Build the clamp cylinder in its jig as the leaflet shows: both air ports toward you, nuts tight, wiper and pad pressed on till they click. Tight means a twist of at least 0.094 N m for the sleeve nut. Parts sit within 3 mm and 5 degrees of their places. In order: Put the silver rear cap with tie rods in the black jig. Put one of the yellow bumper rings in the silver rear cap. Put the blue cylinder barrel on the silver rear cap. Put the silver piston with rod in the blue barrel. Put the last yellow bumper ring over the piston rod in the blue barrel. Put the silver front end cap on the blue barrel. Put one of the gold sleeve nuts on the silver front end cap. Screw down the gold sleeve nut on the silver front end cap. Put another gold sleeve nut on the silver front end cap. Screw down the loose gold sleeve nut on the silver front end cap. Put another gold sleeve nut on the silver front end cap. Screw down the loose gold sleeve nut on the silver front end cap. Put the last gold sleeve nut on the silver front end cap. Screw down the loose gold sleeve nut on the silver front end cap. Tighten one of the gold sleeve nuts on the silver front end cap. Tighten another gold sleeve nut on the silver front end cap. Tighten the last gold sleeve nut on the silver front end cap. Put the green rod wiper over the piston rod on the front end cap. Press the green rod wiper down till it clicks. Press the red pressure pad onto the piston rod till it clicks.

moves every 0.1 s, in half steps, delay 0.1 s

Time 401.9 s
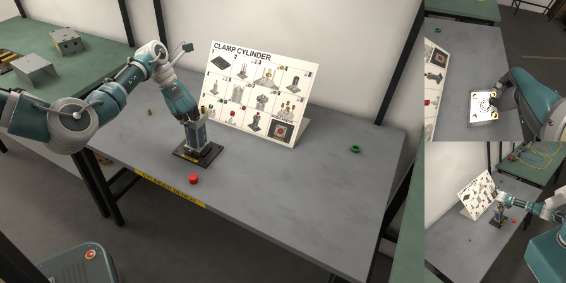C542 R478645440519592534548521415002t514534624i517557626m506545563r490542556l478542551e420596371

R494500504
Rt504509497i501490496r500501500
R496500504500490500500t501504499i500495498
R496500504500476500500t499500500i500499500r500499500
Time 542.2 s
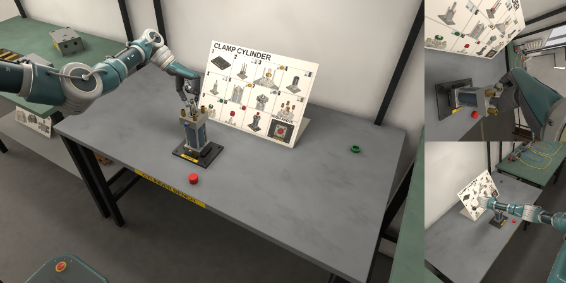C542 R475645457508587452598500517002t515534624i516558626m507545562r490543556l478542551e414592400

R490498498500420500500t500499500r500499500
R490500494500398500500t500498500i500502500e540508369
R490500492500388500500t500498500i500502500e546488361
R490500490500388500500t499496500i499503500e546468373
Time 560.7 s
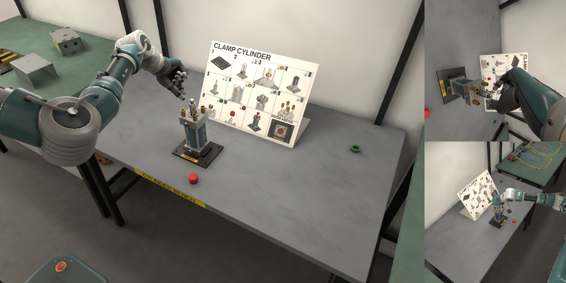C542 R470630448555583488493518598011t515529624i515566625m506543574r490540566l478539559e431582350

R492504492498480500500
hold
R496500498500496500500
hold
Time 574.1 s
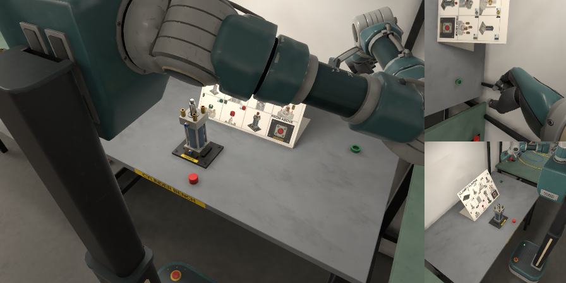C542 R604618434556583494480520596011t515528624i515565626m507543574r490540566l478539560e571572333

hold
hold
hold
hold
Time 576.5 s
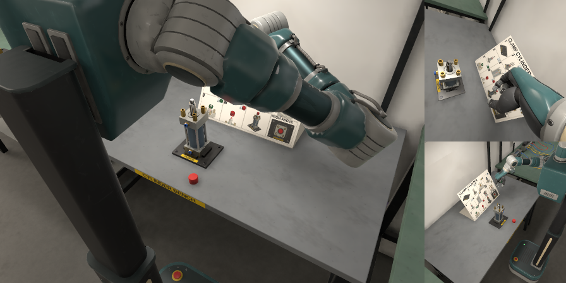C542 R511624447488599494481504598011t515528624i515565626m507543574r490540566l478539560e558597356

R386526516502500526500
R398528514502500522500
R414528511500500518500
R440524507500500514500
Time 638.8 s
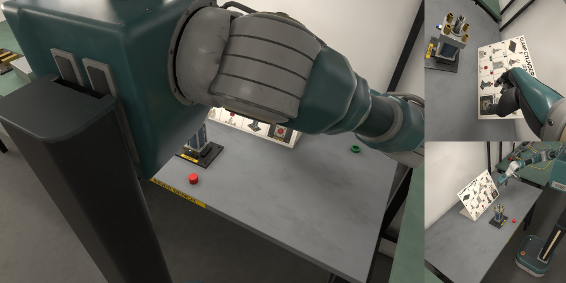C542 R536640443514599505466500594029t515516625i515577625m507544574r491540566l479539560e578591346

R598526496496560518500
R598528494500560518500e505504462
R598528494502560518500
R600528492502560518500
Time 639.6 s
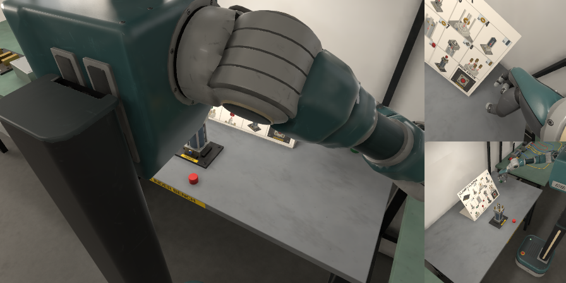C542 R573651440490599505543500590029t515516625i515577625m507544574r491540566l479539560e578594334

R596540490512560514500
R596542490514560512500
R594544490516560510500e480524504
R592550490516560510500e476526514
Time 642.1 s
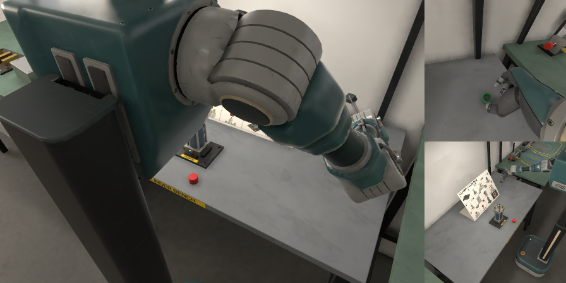C542 R617681438493591540598500519029t515517625i515577625m507544574r491540566l479539560e564607343

R494534510
R494530510500500500500
R496520506
R496510504
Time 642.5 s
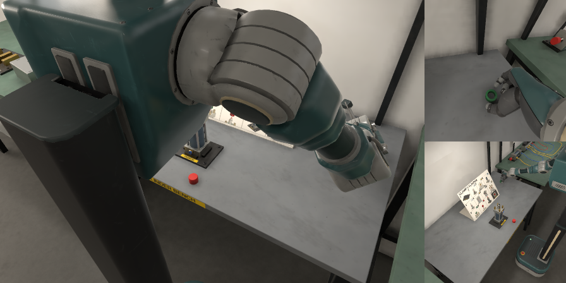C542 R617688441492591540598500519029t515517625i515577625m507544574r491540566l479539560e560608350

R498502500
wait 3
Rt500503500i500498500
Rt500505500i500496500
Rt500505500i500496500
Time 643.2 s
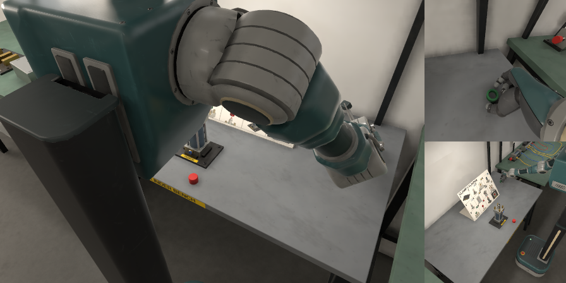C542 R617689441492591540598500519027t515518625i515576625m507544574r491540566l479539560e560608351

Rt500505500i500496500
Rt500505500i500496500
Rt500505500i500496500
Rt500505500i500496500
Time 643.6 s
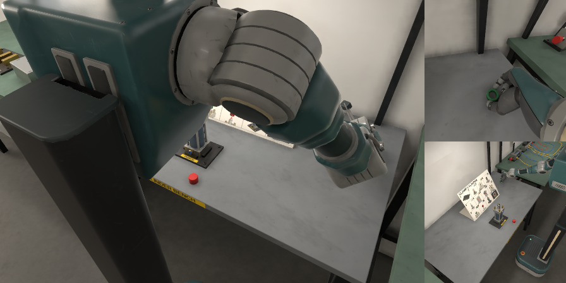C542 R617689441492591540598500519019t515523625i515572625m507544574r491540566l479539560e560608351

Rt500505500i500496500
Rt501507498i501493499m500500499l500500499
Rt501515495i502486496m500500497r500500498l501500497
Rt502521493i503479493r500500497
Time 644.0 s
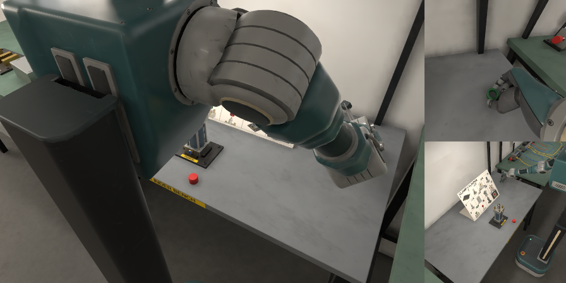C542 R617689441492591540598500519015t515527625i515570626m507544574r491540566l478539559e560608351

Rt502520494m500500497l501501497
Rt502521494m500500497r500500497l501501497
R496492498m500500497r500500497
R496484498m500500497l500500498
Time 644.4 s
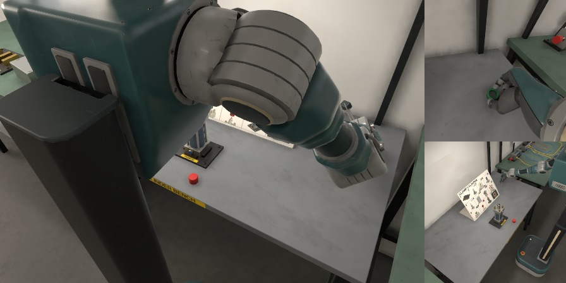C542 R617689441492591540598500519013t515527624i516568625m507544569r491540562l479540555e560608351

R498466498m500500497r499500497l500500498
R498454500
R498452500m500500497r500501498l500501498
R494464500
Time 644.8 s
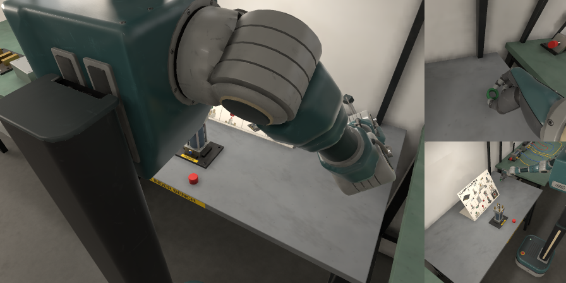C542 R617681441492591540598500519013t515528624i516568625m507544566r490540558l479540553e563608346

R496478498
R496490500m500501498r499501499l500501499
hold
hold
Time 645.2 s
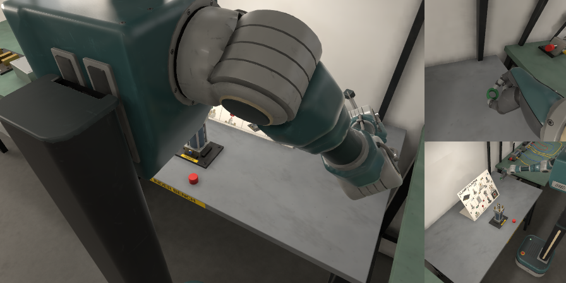C542 R617678441492591540598500519014t515528624i516568625m507545563r490541557l478541551e563607344

R492486500r500501499
R482474500500498500500e512494484
R464456499500494500500
R446444501500492500500
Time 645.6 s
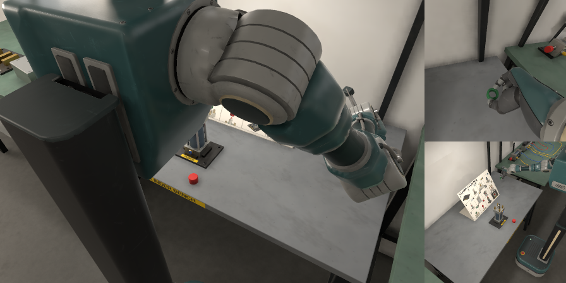C542 R615675441492591540598500520014t515528624i516568625m507545563r490542556l478541551e564607342

R424432505500488500500
R406430506500486500500
R392436506500482500500
R386442508500482502500e498504478
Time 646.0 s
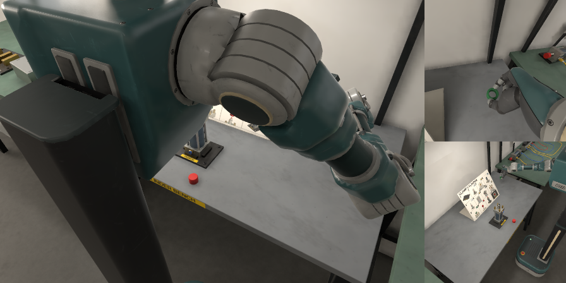C542 R599662441489591539596499528014t515528624i516568625m507545563r490542556l478541551e566608334

R384448508500482502500e498504488
R382452508500482502500e494506496
R380458508498480500500e488508502
R378458508500480500500e486510510
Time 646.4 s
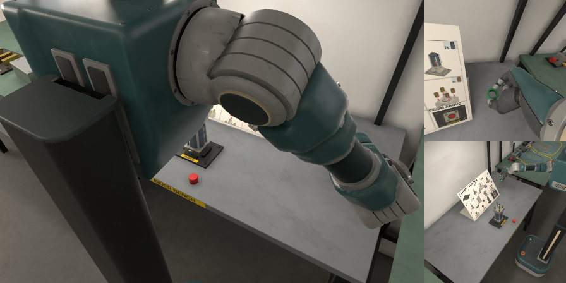C542 R576652443484591538592500539014t515528624i516568625m507545563r490542556l478541551e565609331

R378460508500480500500t503521493r500501499
R378462508500482500500
R378462508500482500500
R378464508498480502500e475512532
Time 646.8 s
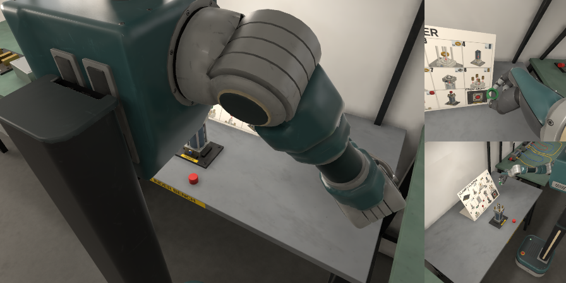C542 R552644444480591535586500551014t515528624i516568625m507545563r490543556l478541551e561612333

R378466508498480502500e475510536
R378468508500480500500e469512540
R376470508500482500500e461514541
R376470508500482500500e457512545
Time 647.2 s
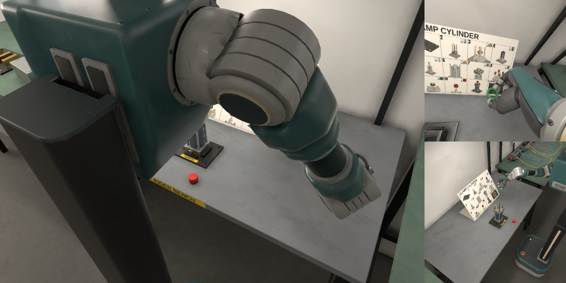C542 R524637445474592531577500563013t515528624i515568625m507545563r490543556l478541551e553615342

R376470508500480500500e455510549
R378474508500480500500e451510549
R376476508500480500500e447508551
R378478508500480500500e443504551
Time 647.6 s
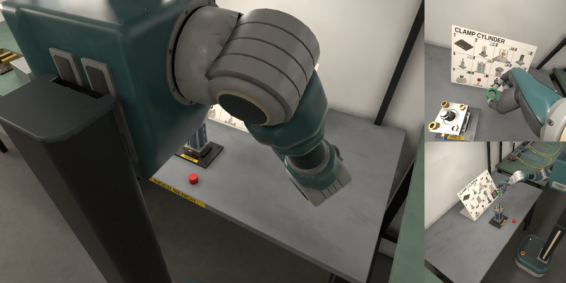C542 R500632447471592527568500573013t515528624i515568625m507545563r490543556l478541551e542617352

R388484506500482500500e447502545
R404490506500486500500t502514497i502486497e453500537
R430496503500490500500t502508498i501491498
R454498501500492500500t501508498
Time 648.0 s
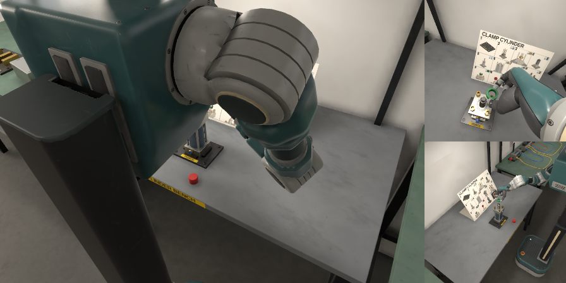C542 R482629448468592524561500579014t516528624i516569625m507545563r490543556l478541551e535618359

R478500500
hold
hold
hold
hold
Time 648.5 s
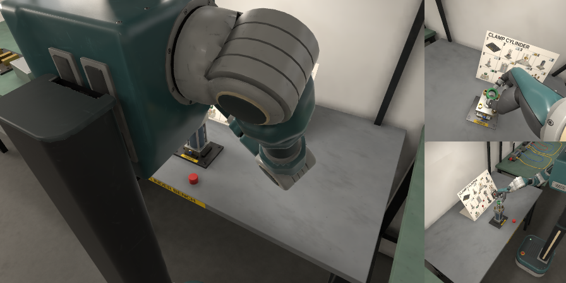C542 R478629448468592523559500581015t516527624i515569625m507545563r490543556l478541551e531618361

hold
R498502498
hold
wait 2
R500504498
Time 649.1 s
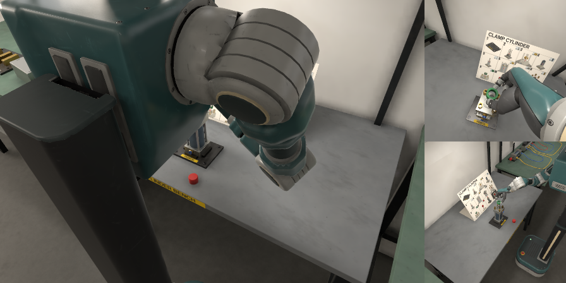C542 R478630448468592523559500581015t516527624i515569625m507545563r490543556l478541551e531618360

R500512498
R500520496502502500500
R500526496t499509498
R500526496502500500500
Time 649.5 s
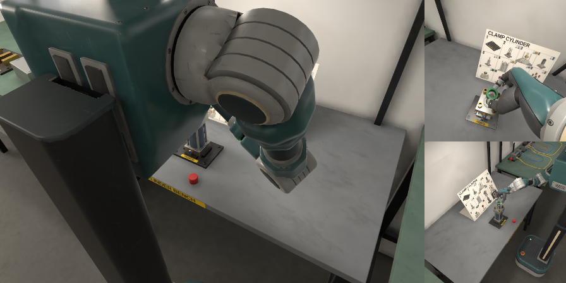C542 R478633448468591524560500580015t516527624i515569625m507545563r490543556l478541551e532619358

R500522498
R498516500
R498510500
R498506500
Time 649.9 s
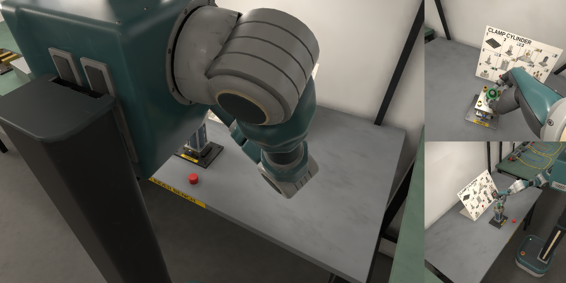C542 R478637448467591524559500581015t515527624i515569625m507545563r490543556l478541551e532619356

hold
hold
hold
R498508498
R498518498
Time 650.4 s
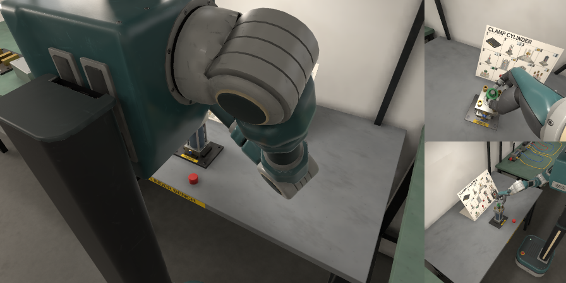C542 R478637448467591525559499581015t515527624i515569625m507545563r490543556l478541551e532620356

R498532498
R498538498e504502490
R498536498e504502492
R498526498e504502494
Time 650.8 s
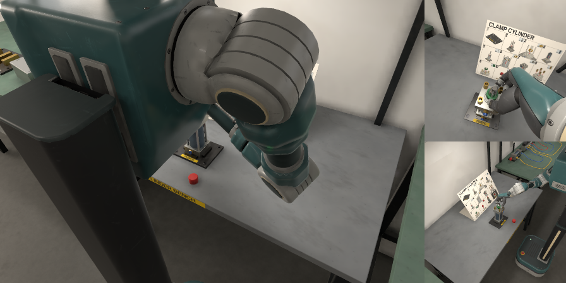C542 R478644448468591524559500581015t515527624i515569625m507545563r490543556l478541551e532620354

R498514498
R498508500
hold
hold
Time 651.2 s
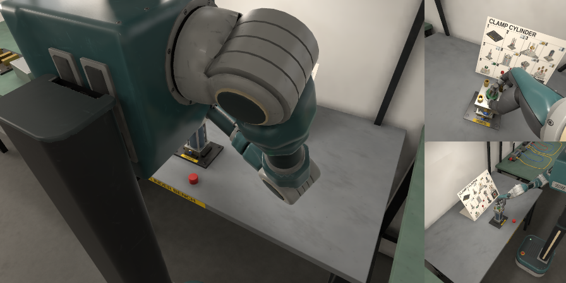C542 R478646448467591525559499581015t515527624i515568625m507545563r490543556l478541551e532621354

Rt501510498i501490498
hold
hold
Rt500505499i500495499
Rt499500500i501500500
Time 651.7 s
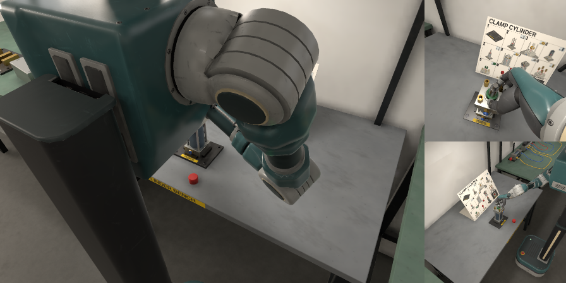C542 R478646448467591525559499581015t515527624i515568625m507545563r490543556l478541551e532621354

Rt500499500i500501500
Rt500499500i500502500
Rt500498500i500502500
Rt500497500i500503500
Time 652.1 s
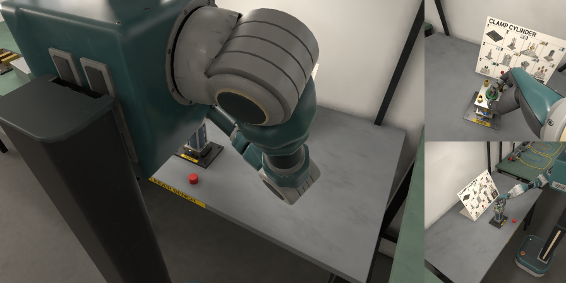C542 R478647448468591524559500581018t515525625i515571625m507545563r490543556l478541551e532621354

Ri500501500
Rt500497500m500499504r500500503l500500502
R498496498m500499506r500499504l500499503
R498492500m500500506r500498507l501498506
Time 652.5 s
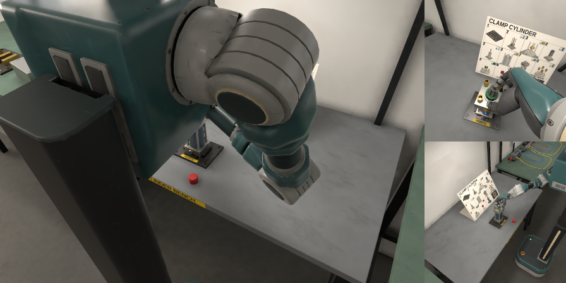C542 R478647448468591524559499580021t515522625i515572625m507544565r490542557l478541552e532621354

R498488502i500501500m499500506
R496486502m499500505r500500503l500500503
R496488502m500500504r500500502l500500502
Rr500500502l500500502
